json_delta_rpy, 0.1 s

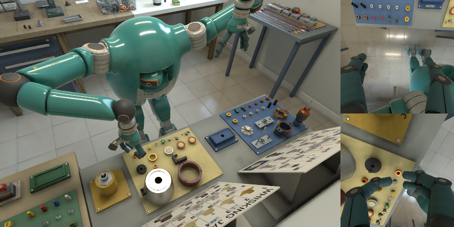R 407 -223 41, -1 0 -100, -91 -42 1, 19, tips 0 -19 129, 12 18 130, -12 18 130. L 259 314 274, 0 0 -100, 0 -100 0, 126, tips 0 75 145, 12 -74 147, -12 -74 147. Base. Camera 849 -295 709, -61 32 -72, 46 89 1

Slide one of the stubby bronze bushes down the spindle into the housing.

{"right": {"position": {"x": -0.6, "y": 0.9, "z": -2.3}, "rotation": {"roll": 0.0, "pitch": -0.1, "yaw": 0.2}, "grip": 0.16}}
